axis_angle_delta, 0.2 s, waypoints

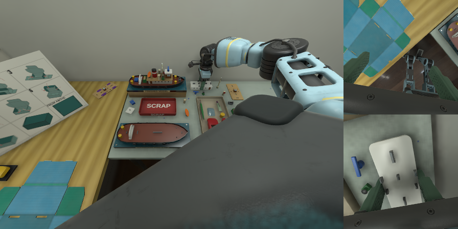R 568 -519 19, 0 0 -100, 85 -53 0, 56. L 399 297 402, 0 0 -100, 0 -100 0, 110. Base. Head -32 54. Camera 169 -39 517, 49 -31 -81, -54 -84 0

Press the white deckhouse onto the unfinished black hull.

right position: 0.0 0.1 3.4; rotation: -0.01 -0.11 0.99 0.5; gripper: 5.1
left position: 0.0 0.0 0.0
base: 0.0 0.0 0.0
